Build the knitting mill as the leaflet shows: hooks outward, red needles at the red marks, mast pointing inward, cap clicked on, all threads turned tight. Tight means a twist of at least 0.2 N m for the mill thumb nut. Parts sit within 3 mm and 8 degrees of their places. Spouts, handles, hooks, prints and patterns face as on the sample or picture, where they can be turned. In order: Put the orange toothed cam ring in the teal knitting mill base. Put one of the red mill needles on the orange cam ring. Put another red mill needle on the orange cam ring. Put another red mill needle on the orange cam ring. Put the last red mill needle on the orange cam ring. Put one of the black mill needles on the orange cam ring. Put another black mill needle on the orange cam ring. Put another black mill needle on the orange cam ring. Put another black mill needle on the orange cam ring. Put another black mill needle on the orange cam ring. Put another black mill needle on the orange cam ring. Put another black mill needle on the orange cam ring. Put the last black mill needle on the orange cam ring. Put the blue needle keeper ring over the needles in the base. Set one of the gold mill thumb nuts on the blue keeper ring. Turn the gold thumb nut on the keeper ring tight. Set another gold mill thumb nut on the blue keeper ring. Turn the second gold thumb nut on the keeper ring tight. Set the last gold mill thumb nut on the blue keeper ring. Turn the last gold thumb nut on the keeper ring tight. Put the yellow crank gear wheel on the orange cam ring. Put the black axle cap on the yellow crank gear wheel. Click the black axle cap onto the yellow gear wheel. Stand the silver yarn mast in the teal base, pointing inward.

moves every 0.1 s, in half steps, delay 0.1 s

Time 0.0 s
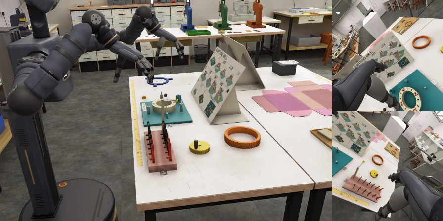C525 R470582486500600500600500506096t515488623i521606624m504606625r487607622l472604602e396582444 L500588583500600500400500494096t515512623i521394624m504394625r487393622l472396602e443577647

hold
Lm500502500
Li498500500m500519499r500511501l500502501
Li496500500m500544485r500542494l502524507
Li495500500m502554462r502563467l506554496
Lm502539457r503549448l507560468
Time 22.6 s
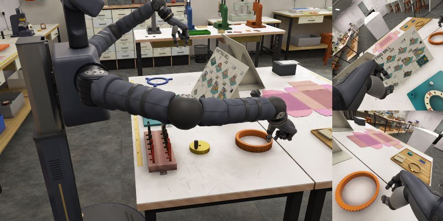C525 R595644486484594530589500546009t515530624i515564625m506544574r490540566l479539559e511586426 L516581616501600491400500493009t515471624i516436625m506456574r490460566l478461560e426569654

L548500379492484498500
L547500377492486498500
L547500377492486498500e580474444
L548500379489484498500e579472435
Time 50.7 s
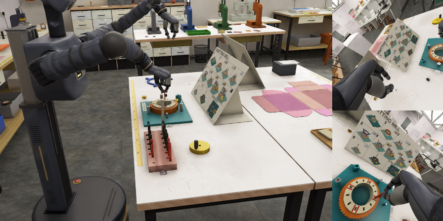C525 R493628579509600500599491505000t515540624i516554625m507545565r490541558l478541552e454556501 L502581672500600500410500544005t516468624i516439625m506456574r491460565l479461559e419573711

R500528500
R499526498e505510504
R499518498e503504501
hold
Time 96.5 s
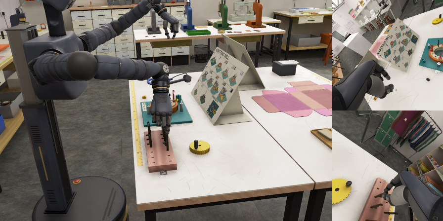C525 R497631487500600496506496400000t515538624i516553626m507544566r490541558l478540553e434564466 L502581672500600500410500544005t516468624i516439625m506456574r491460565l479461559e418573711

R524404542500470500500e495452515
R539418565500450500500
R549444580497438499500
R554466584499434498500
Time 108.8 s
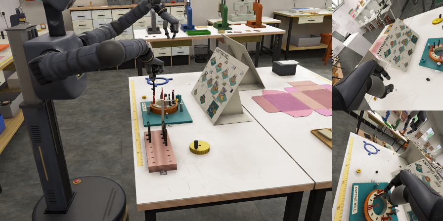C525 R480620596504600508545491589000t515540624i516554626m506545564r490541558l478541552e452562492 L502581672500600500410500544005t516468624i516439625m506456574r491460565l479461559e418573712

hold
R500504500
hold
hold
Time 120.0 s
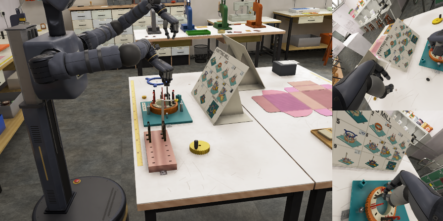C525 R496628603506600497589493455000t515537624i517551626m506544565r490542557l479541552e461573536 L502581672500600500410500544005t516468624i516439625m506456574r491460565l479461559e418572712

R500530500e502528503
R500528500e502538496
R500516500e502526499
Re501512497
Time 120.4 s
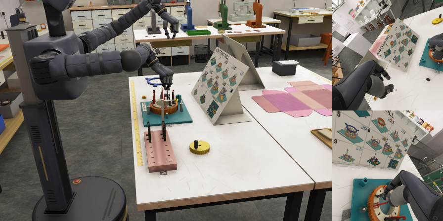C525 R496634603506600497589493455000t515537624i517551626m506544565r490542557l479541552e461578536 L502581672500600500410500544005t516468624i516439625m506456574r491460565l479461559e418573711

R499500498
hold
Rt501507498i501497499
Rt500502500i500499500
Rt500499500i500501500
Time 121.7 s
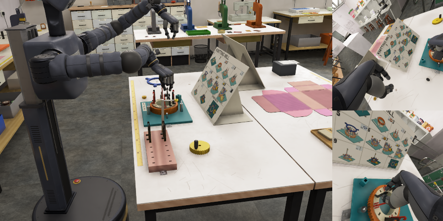C525 R496634603506600497589493455005t515532624i516560625m507544570r490541561l478540555e461580536 L502581672500600500410500544005t516468624i516439625m506456574r491460565l479461559e418572712

Rr500500502l500500503
R500496500m500500502r500500502l500500502
R500482500m500500502r500500502
R498464497r500500502l501500501
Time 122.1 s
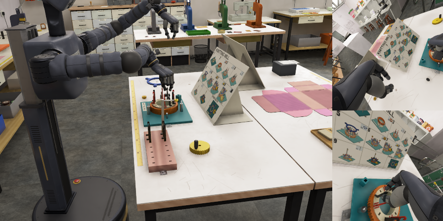C525 R496634603506600497589493455005t515533625i516561625m507544572r490541564l478540558e461580536 L502581672500600500410500544005t516468624i516439625m506456574r491460565l479461559e418572712

R495434482500506500500m500500502
R494412461500512500500t500499500e497440473
R490416428501520502500l500499501e493418448
R481432400501530502500e482400431
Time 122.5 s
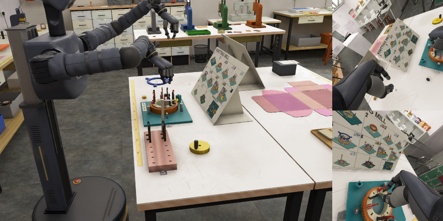C525 R496621599506600496587493451005t515533625i516561626m507544574r490541565l479540559e461572533 L502581672500600500410500544005t516468624i516439625m506456574r491460565l479461559e418573712

R478454381501536502500e471396421
R479470374501538502500e461400420
R479482371499538503500e457418421
R479490371499540503500e449424428
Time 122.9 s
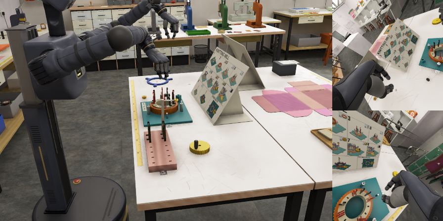C525 R492610575505600497572494431006t515532625i516561626m507544574r490541566l478539560e455551516 L502581672500600500410500544005t516468624i516439625m506456574r491460565l479461559e418573711

R478496369499540503500e450444425
R479500366501540502500e456474417
R480506368501540502500e463500412
R480512368500540500500e463510412
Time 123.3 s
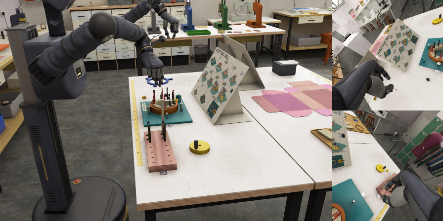C525 R487608547503600496549495413006t515532625i516561626m507544574r490541566l478539560e445539499 L502581672500600500410500544005t516468624i516439625m506456574r491460565l479461559e418573712

R479520371498538501500e462518415
R478530376499538503500e461526420
R482550386500536500500e466536429
R485568398500530500500e474542441
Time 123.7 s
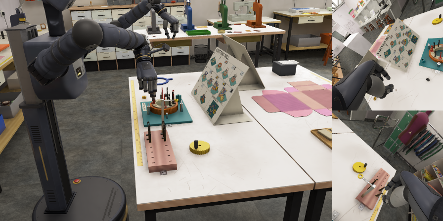C525 R482613519501600497522496403006t515532625i516561626m507544574r490541566l478539560e436543480 L502581672500600500410500544005t516468624i516439625m506456574r491460565l479461559e418573712

R488586429500520500500e492554458
R492592462500512500500e509556477
R499572487
R501544497t500506500i500496500
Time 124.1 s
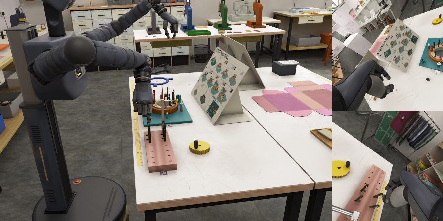C525 R479630503500600497505497400006t515532625i516561626m507544574r490541566l478539560e434554470 L502581672500600500410500544005t516468624i516439625m506456574r491460565l479461559e418573711

R501520502i500495500
R498506501t500506500i500495500
Rt501506500i501494500
Rt500506500i501494500
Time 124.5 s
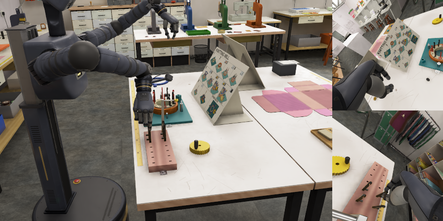C525 R479636502500600497505497400000t515537625i516557626m507544574r490541566l478539560e436557470 L502581672500600500410500544005t516468624i516439625m506456574r491460565l479461559e418573712

Rt500503499i500496499
Rt501507497i501492497m500500498r500500498l501500498
Rt501509496i501493497m500500497r500500497
Ri501496498m500500497l501500497
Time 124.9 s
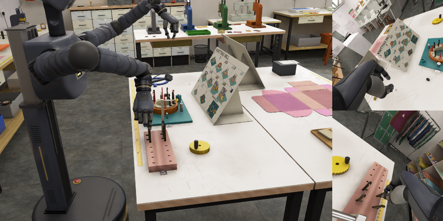C525 R479636502501600497505497400000t515538625i516552626m507544574r490541565l479539559e436557470 L502581672500600500410500544005t516468624i516439625m506456574r491460565l479461559e418573712

R500498500t501510497i500498498m500500497r500500497
R500482500i501498498m500500497r500500497l500500497
R500462500
R499430503500498500500t502510497i501498498m500500497r500500497l500501498
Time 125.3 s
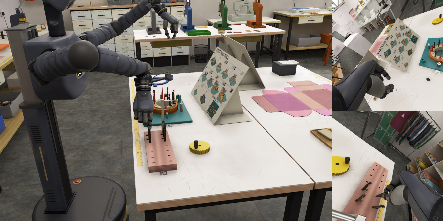C525 R479635502500600497505497400000t514537625i517551625m507544570r490541561l479539556e435557470 L502581672500600500410500544005t516468624i516439625m506456574r491460565l479461559e418573712

R500400507498494501500e476456499
R504382517498482501500i500498498m500500497r500501498l500501498e472446504
R507380529500468500500e471446507
R508390542500454500500e474454507
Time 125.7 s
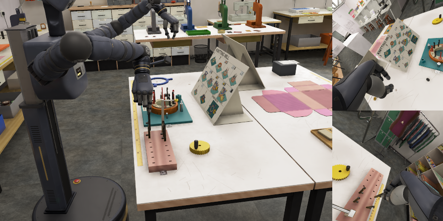C525 R480615504501600496512496401000t515537625i517551626m507544566r490541559l479540553e430548470 L502581672500600500410500544005t516468624i516439625m506456574r491460565l479461559e418573712

R511406555498442501500i500498498m500501499r499501499l500501499e479462508
R512426559497436499500e484472508
R513442561499434498500e485482502
R513458561500432500500e489492498
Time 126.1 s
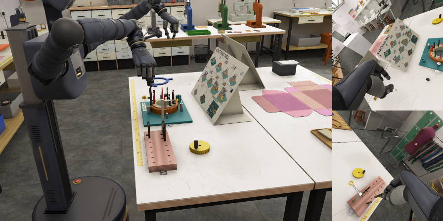C525 R482594515502600496550495414000t515537625i517551625m507545565r490542557l478541552e425539471 L502581672500600500410500544005t516468624i516439625m506456574r491460565l479461559e418573712

R514466560500432500500e492498495
R514474560500432500500e496504493
R513482561500432500500e499510491
R513488561502432499500e502514492
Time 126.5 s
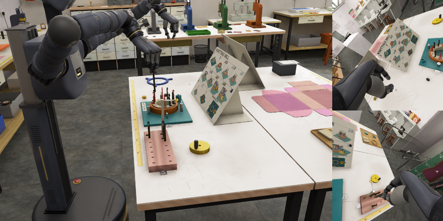C525 R485586529504600497586495449000t515537625i517551625m507545565r490542557l478541552e424538471 L502581672500600500410500544005t516468624i516439625m506456574r491460565l479461559e418573711

R513490561502432499500
R514492560502432499500
R514496560502432499500
R514498560502434499500
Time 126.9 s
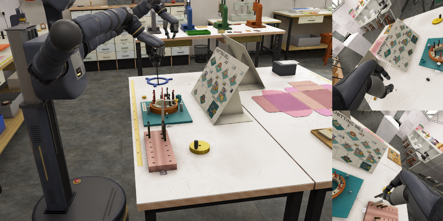C525 R488583542505600499600495498000t515537625i517551625m507545565r490542557l478541552e425542470 L502581672500600500410500544005t516468624i516439625m506456574r491460565l479461559e418573711

R514502560502434499500e523520507
R515504561502432499500e528522511
R515504561502432499500e537528517
R514506560502432499500e543534522
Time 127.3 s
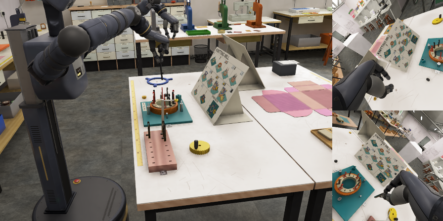C525 R491583556506600502588494547000t515537625i517551625m507545565r490542557l478541552e431546471 L502581672500600500410500544005t516468624i516439625m506456574r491460565l479461559e418573711

R514508560503432501500e547532532
R515510561503432501500
R515512561502432499500t503510497
R514518560502432499500
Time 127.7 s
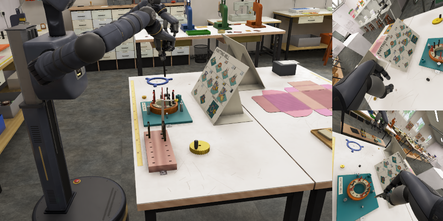C525 R495584569503600506554493584000t515537625i517551625m507545565r490542557l478541552e441553478 L502581672500600500410500544005t516468624i516439625m506456574r491460565l479461559e418573712

R514522560502432499500
R515528561502432499500
R514536562502432499500e549536595
R513548561500432500500
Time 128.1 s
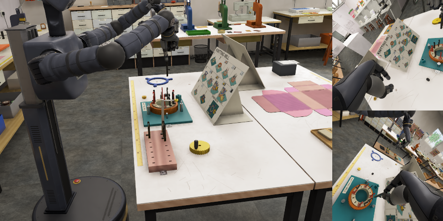C525 R498589582500600508506492600000t516537625i517551625m507545565r490542557l478541552e454564494 L502581672500600500410500544005t516468624i516439625m506456574r491460565l479461559e418573711

R514560560499436498500
R513584554502442499500
R511602543502452499500
R509606525500470500500e506546561
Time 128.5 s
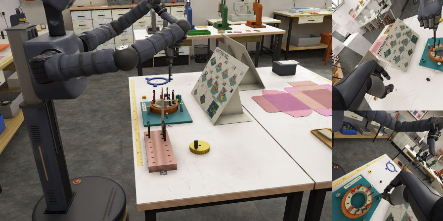C525 R500603596496600508459491591000t516537625i517552626m507545565r490542557l478541552e461573518 L502581672500600500410500544005t516468624i516439625m506456574r491460565l479461559e418572712

R504594510499486498500
R500566500501496497500
R499538498
R502516499
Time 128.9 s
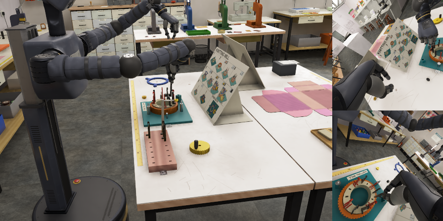C525 R501623599495600507446491584000t516537625i517552626m507545565r490542557l478541552e462582526 L502581672500600500410500544005t516468624i516439625m506456574r491460565l479461559e418572712

hold
hold
hold
hold
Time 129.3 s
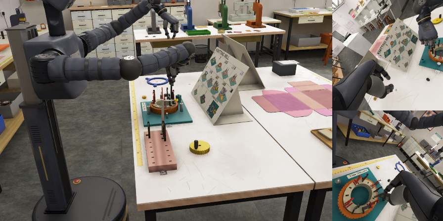C525 R501625599495600507446491584000t516537625i517552626m507545565r490542557l478541552e462584525 L502581672500600500410500544005t516468624i516439625m506456574r491460565l479461559e418572712

hold
R497502502496498498500
R496504505491496494500
R496508505491496494500
R498510504494498494500
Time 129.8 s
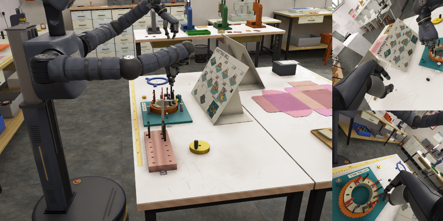C525 R501625599497600504445495583000t516537625i517552626m507545565r490542557l478541552e462583526 L502581672500600500410500544005t516468624i516439625m506456574r491460565l479461559e418572712

R498510501t501511497i501498499
R500508500
hold
hold
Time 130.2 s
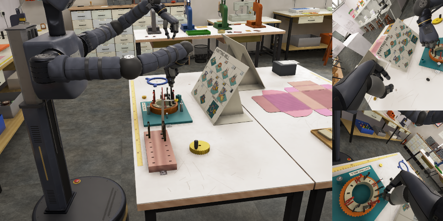C525 R501627600500600502444499583000t516538625i517552626m507545565r490542557l478541552e462583527 L502581672500600500410500544005t516468624i516439625m506456574r491460565l479461559e418572712

hold
R499512498
R499524498
R499530498
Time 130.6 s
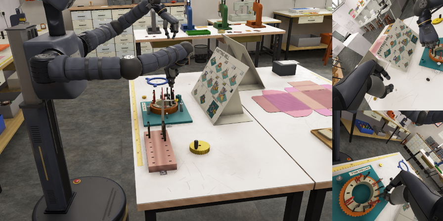C525 R501628600500600502444499583000t516538625i517552626m507545565r490542557l478541552e462584527 L502581672500600500410500544005t516468624i516439625m506456574r491460565l479461559e418572712

R500526500
R500516500
hold
hold
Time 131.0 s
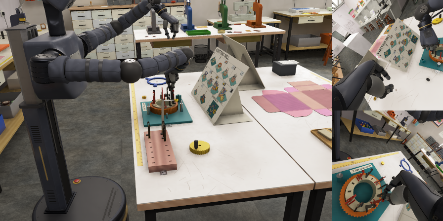C525 R501634600500600502444499583000t515538625i517552626m507545565r490542557l478541552e462587527 L502581672500600500410500544005t516468624i516439625m506456574r491460565l479461559e418572712

Rt501508497i500498499
Rt501503499i500499500
Rt500499500i500501500
Rt500498500i500502501
Rt500497500i500504501
Rt500497500i499505501
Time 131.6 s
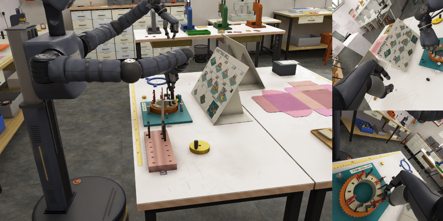C525 R501634600500600502444499583000t515535625i517553626m507545565r490542557l478541552e462587527 L502581672500600500410500544005t516468624i516439625m506456574r491460565l479461559e418572712

Rt500495500i499508500m500499504r500499504l500500502
Rt500498499i499506499m500500506l500500503
Ri499504499m500500506l500500503
Rm500500502r500500502l501498505
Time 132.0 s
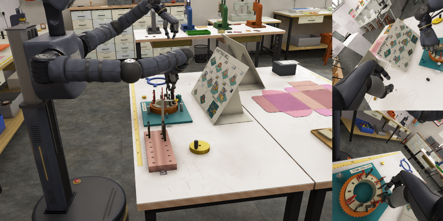C525 R501634600500600502444499583006t515532625i516560626m507544569r490541561l478541554e462587527 L502581672500600500410500544005t516468624i516439625m506456574r491460565l479461559e418572712

Rt500501500m500500502r500500502l501498503
Rr500500502l501499503
R500496500m499500502r500500502
R500484500r500500502
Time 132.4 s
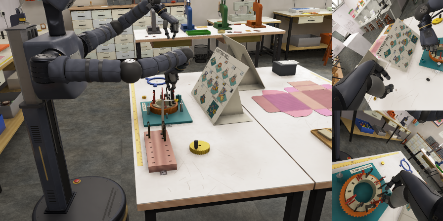C525 R501634600500600502444499583005t515533624i516561626m507544572r490541563l479539558e462587527 L502581672500600500410500544005t516468624i516439625m506456574r491460565l479461559e418572712

R498464497m500500501r500500502
R491438475500504500500m500499501e500464467 Le502500499
R484422449500508500500t500499500r500499501e500456433
R476432414501512502500e489466393
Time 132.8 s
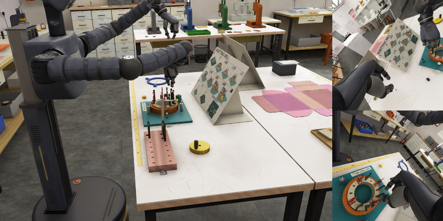C525 R500624596500600501446499584005t515533624i516561626m506544574r490541565l479539559e462583523 L502581672500600500410500544005t516468624i516439625m506456574r491460565l479461559e418572712

R468454387502516503500 Le500502500
R465474375502518503500e462496363
R464488373502518503500e447502365
R464494373501518502500e439504375
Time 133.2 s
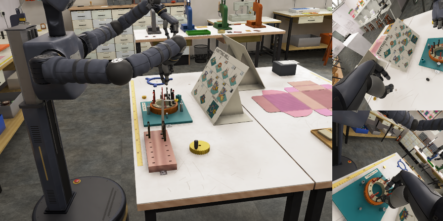C525 R493615572499600503456497590005t515532624i516561626m506543574r490540566l479539559e457578497 L502581672500600500410500544005t516468624i516439625m506456574r491460565l479461559e418573712

R463498372501518502500e431510385
R465498371504520502500e422508393
R467502371502520503500e414508403
R472502371501518502500e414506417
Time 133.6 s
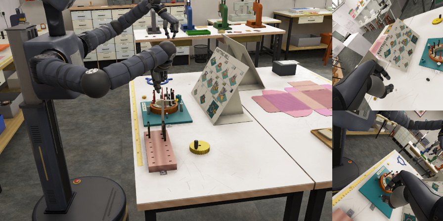C525 R485614545499600505470495595005t515532624i516561626m506543574r490540566l479539559e442580471 L502581672500600500410500544005t516468624i516439625m506456574r491460565l479461559e418572712

R477500372501520502500e414508429
R494500371504522502500e426504448
R514504377504520502500e444502465
R547524406501518502500
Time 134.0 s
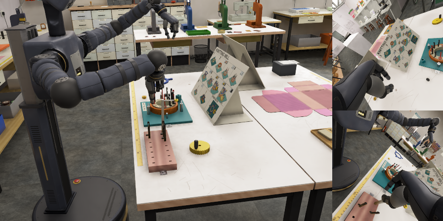C525 R482614516499600508485492599005t515532624i516561626m506543574r490540566l479539559e423581455 L502581672500600500410500544005t516468624i516439625m506456574r491460565l479461559e418572712

R572550438501516502500
R559580469500510500500
R530594491
R508576497
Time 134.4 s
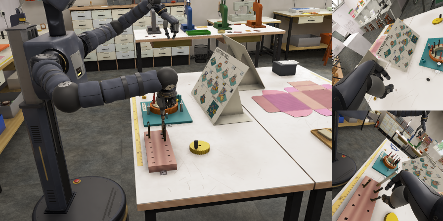C525 R494627505499600509495491599005t515532624i516561626m506543574r490540566l479539559e423585455 L503581672500600500410500544005t516468624i516439625m506456574r491460565l479461559e418572712

R502546499t500504500i501495500
R501522502t500505500i501494500
Rt500505500i501494500
Rt500505500i500494500
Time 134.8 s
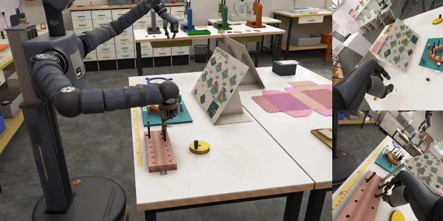C525 R494636504500600509494491599000t515536624i516557626m506543574r490540566l479539559e424589456 L502581672500600500410500544005t516468624i516439625m506456574r491460565l479461559e418572712

Rt500505500i500495499
Rt500503500i500496499
Rt500504498i501494498
Rt501508497i502492497m500500497r500500497l500500497
